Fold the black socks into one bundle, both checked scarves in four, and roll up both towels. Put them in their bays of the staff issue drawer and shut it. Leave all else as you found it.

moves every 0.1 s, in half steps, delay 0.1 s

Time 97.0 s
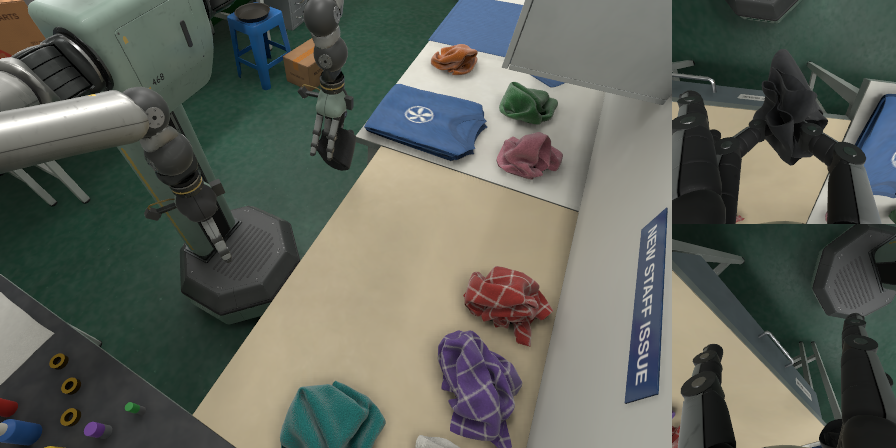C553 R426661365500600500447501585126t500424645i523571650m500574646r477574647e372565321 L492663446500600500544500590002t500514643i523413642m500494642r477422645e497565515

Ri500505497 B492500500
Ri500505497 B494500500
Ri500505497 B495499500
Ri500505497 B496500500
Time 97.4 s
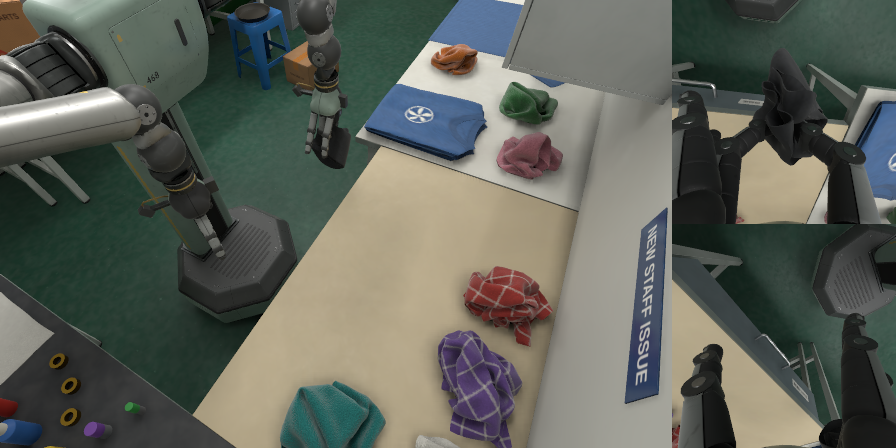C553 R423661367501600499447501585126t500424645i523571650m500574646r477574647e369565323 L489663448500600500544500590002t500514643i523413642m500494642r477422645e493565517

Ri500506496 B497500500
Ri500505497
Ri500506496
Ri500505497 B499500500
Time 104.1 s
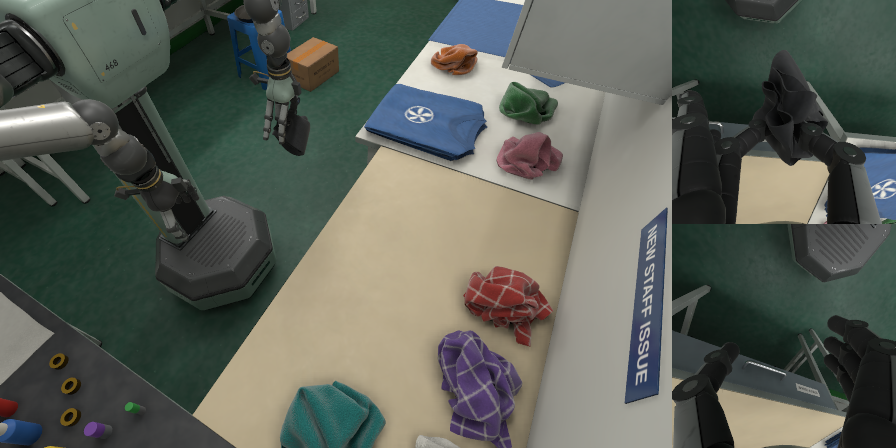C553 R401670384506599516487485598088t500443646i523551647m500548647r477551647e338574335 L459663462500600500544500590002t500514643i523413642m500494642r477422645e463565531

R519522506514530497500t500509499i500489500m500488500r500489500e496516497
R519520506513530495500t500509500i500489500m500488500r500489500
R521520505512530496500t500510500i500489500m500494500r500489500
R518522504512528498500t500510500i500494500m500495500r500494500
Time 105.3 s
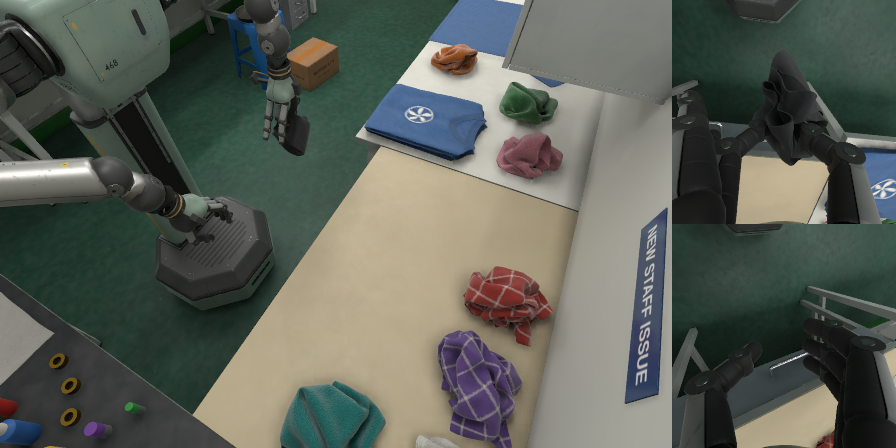C553 R416685387527591532548458577042t500467645i523528646m500527647r477528646e335588332 L459663462500600500544500590002t500514643i523413642m500494642r477422645e463565531

R522522502512530496500t500502500i500500501m500501500r500500501
R520520503512528496500i500501500r500501500
R520522503510528493500e500516500
R521522505504528486500i500501500r500501500e496522500
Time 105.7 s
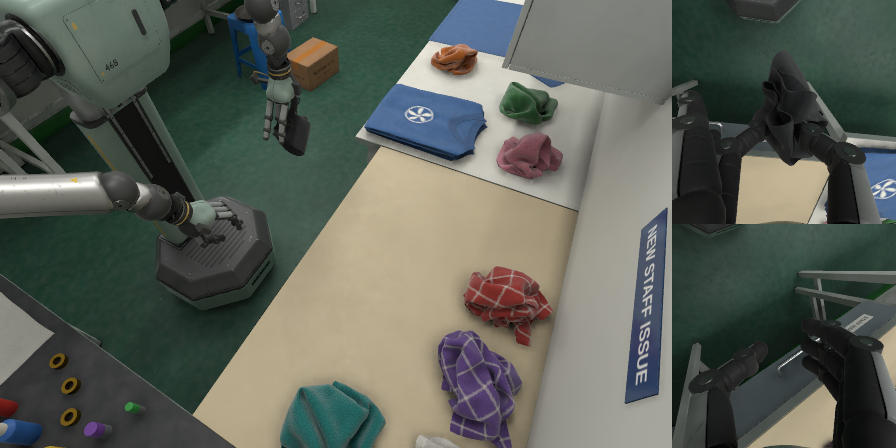C553 R422690387536587533563451560036t500473644i523527647m500526646r477527647e335593332 L459663462500600500544500590002t500514643i523413642m500494642r477422645e463564531

R521522505501528484500e494530501
R518522504501528484500e496530502
R520520503502528483500
R521520505502528483500
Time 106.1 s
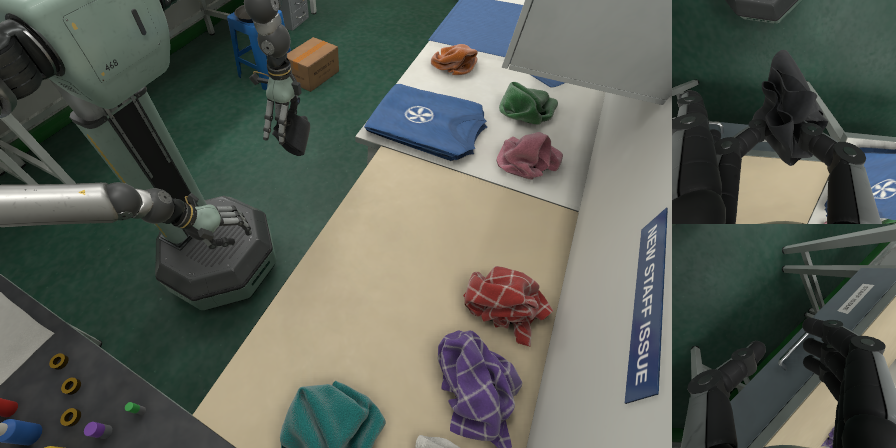C553 R427696388551582526569443545039t500471645i523528646m500528647r477528647e334599333 L459663462500600500544500590002t500514643i523413642m500494642r477422645e463565531

R522522504501528484500
R522522504501528484500
R522522504501528484500
R522522504501528484500
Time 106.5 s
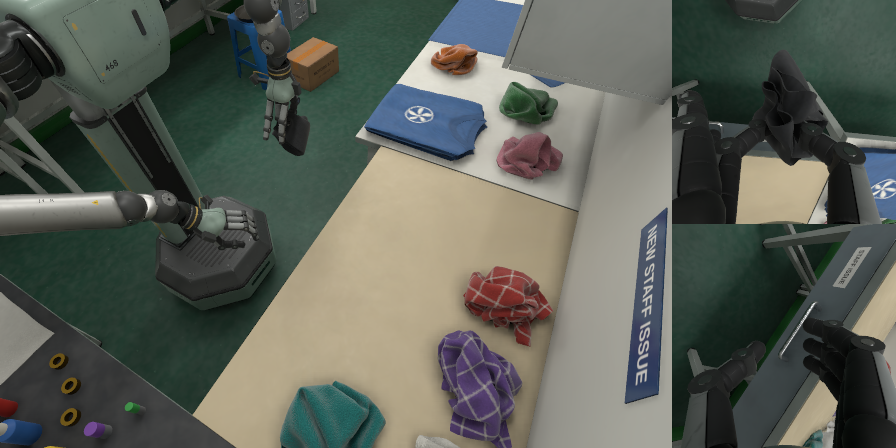C553 R432701388565575515569434529039t500471645i523528647m500528647r477528647e335606334 L459663462500600500544500590002t500514643i523413642m500494642r477422645e463565531

R522524504502528483500
R524524503502528483500
R523522501501528484500
R524522503501528484500e536552526
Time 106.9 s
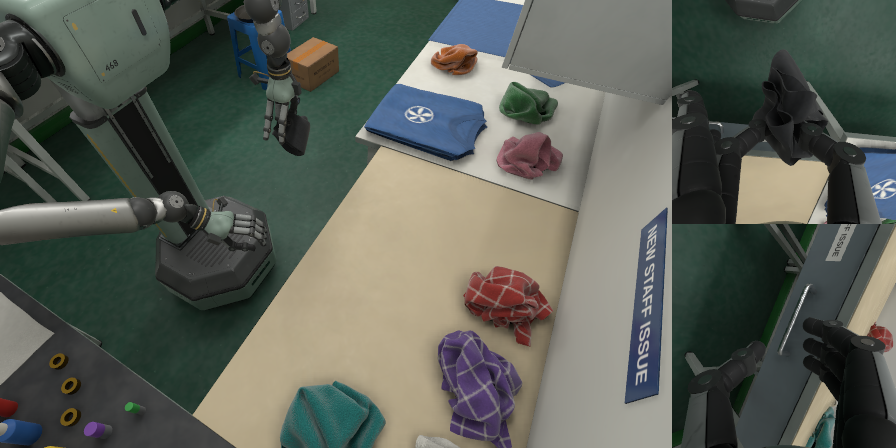C553 R438706388575566501566426513039t500471645i523528647m500528647r477528647e339617337 L459663462500600500544500590002t500514643i523413642m500494642r477422645e463565531

R524524503501528484500e541554530
R524524503501528484500
R524524503501528484500
R524522503501528484500
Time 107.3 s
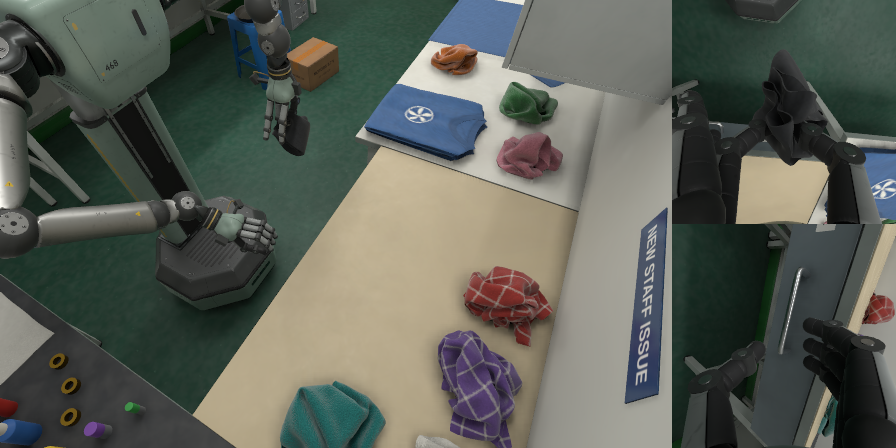C553 R444711388580558485558419499039t500471645i523528647m500528647r477528647e346628343 L459663462500600500544500590002t500514643i523413642m500494642r477422645e463565531

R526522502502530483500
R526522502502530483500
R526524502501528484500
R526522502499526485500
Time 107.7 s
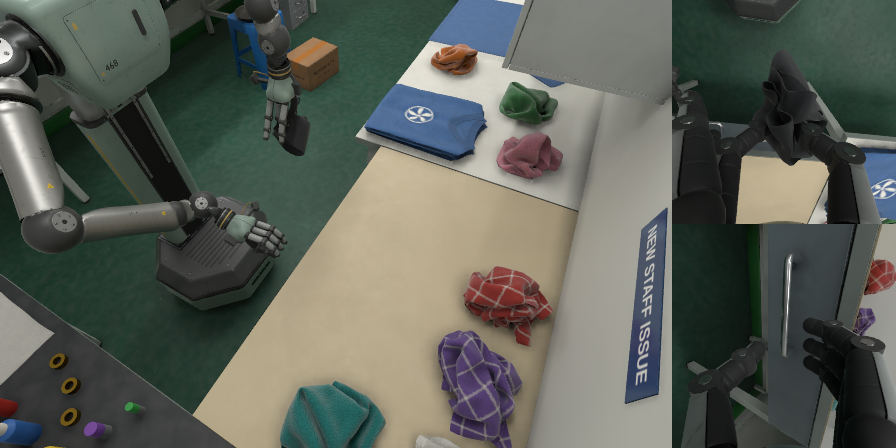C553 R450716388582548468546412486039t500471645i523528647m500528647r477528647e355641354 L459663462500600500544500590002t500514643i523413642m500494642r477422645e463565531

R516512501499518489500
R505502502
hold
hold
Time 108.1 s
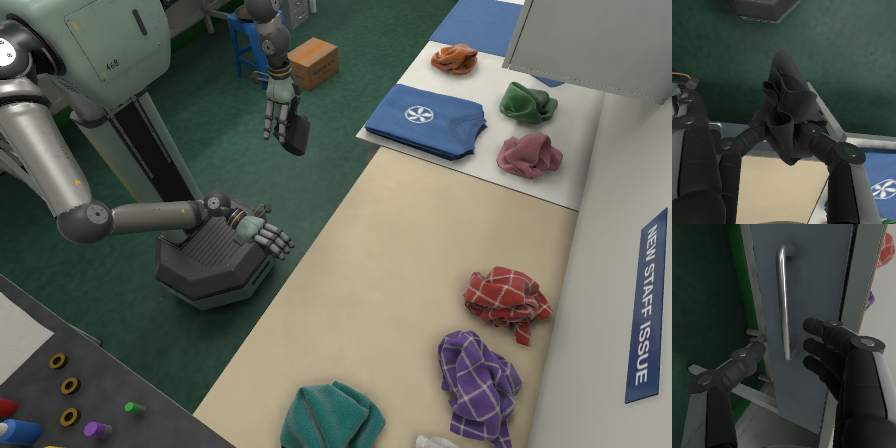C553 R454719388580542457537409481039t500471645i523528647m500528647r477528647e360648363 L459663462500600500544500590002t500514643i523413642m500494642r477422645e463565531

hold
R507502496
R517506489
R520510487e503498501
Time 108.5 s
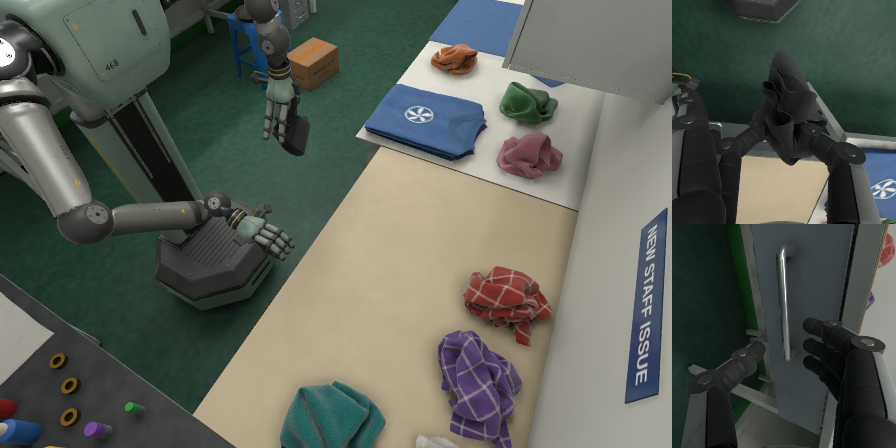C553 R455719387580542457537409481039t500471645i523528647m500528647r477528647e360648363 L459663462500600500544500590002t500514643i523413642m500494642r477422645e463565531

R519510485e505498502
R520508487e504500503
R520508487e502502504
R520510487e503504505
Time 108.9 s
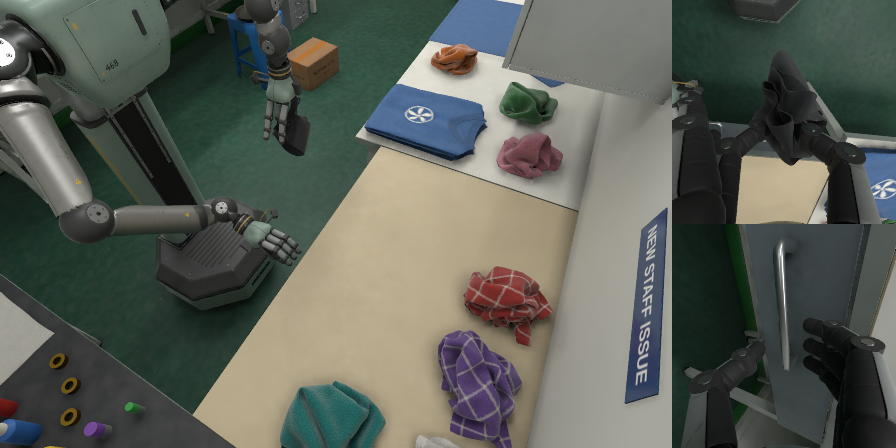C553 R460722384580542457537409481039t500471645i523528647m500528647r477528647e361648363 L459663462500600500544500590002t500514643i523413642m500494642r477422645e463565531

R520510487e504504507
R518510486e504504507
R518508486e504504507
R510504493e503502505
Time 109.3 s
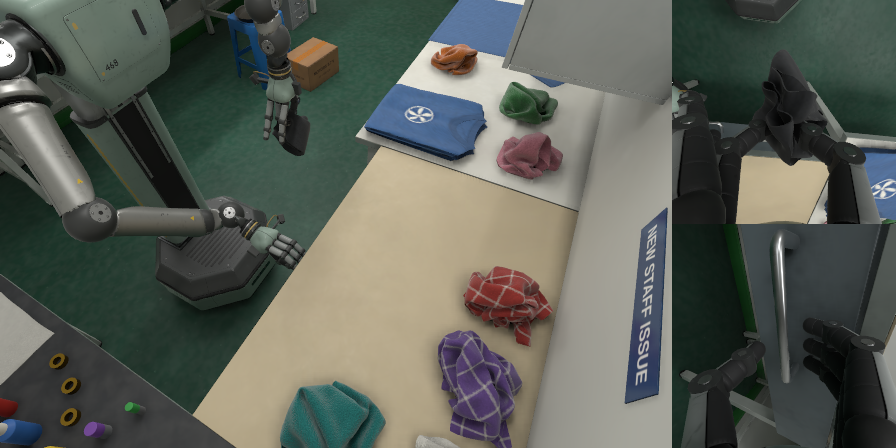C553 R465724381580542457537409481039t500471645i523528647m500528647r477528647e362649365 L459663462500600500544500590002t500514643i523413642m500494642r477422645e463564531

R502500499e501502502
Re501502502
hold
hold
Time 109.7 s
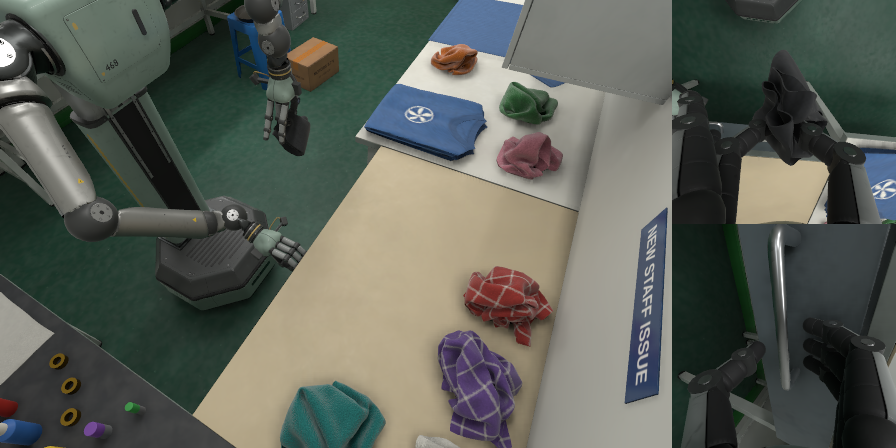C553 R466725380580542458538409481039t500471645i523528647m500528647r477528647e362649365 L459663462500600500544500590002t500514643i523413642m500494642r477422645e463565531

Rt500503500i500496500m500496500r500496500
Rt500504500i500495500m500495500r500495500
Rt500504500i500495500m500495500r500495500
Rt500504500i500495500m500495500r500495500
Rt500504500i500495500m500495500r500495500
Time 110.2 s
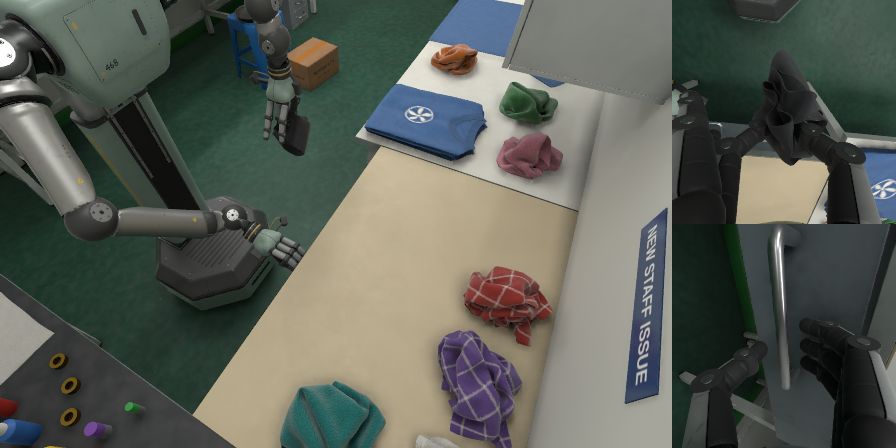C553 R466725380580542458538409481032t500474645i523524647m500524647r477524647e362649365 L459663462500600500544500590002t500514643i523413642m500494642r477422645e463564531

Rt500504500i500495500m500495500r500495500
Rt500504500i500495500m500495500r500495500
Rt500504500i500495500m500495500r500495500
Rt500504500i500495500m500495500r500495500
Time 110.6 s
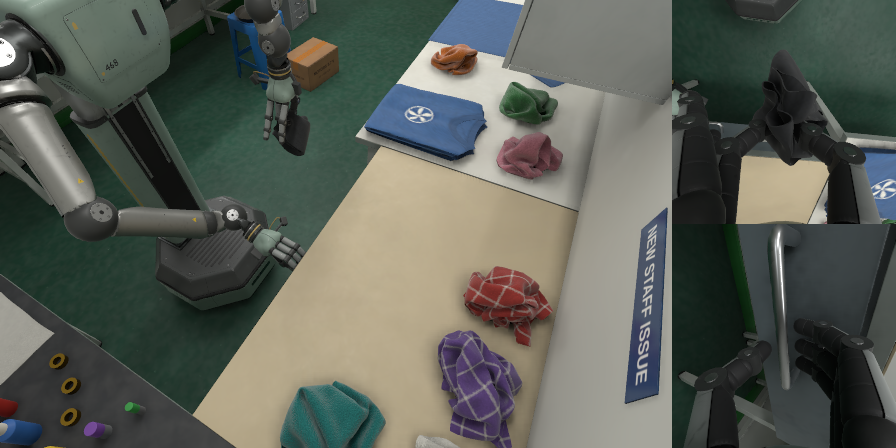C553 R466725380580542458538409481023t500478645i523518647m500518647r477518647e362649365 L459663462500600500544500590002t500514643i523413642m500494642r477422645e463565531

Rt500504500i500495500m500495500r500495500
Rt500504500i500495500m500495500r500495500
Rt500504500i500495500m500495500r500495500
Rt500504500i500495500m500495500r500495500
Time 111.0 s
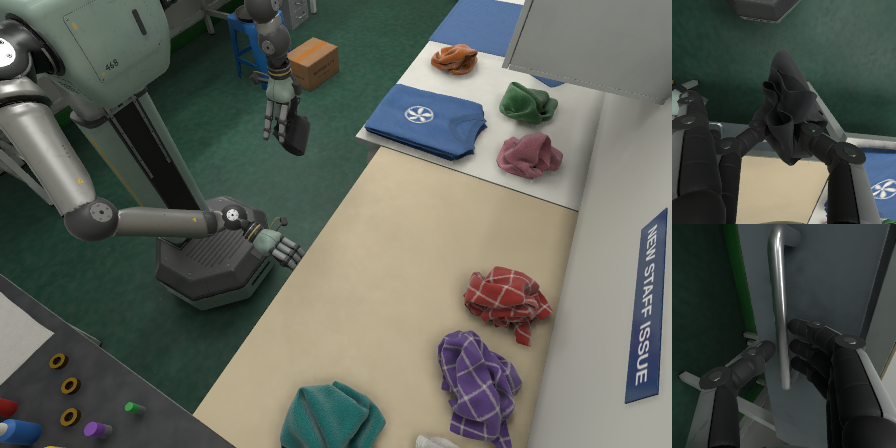C553 R466725380580542458538409481013t500482645i523513647m500513647r477513647e362649365 L459663462500600500544500590002t500514643i523413642m500494642r477422645e463565531

Rt500504501i500500499m500499500r500499500
Rt500504499i500497499m500497499r500497499
Rt500513494i500492496m500492496r500492496
Rt500520489i500487495m500487494r500487494
Rt500521488i500486494m500486494r500487494
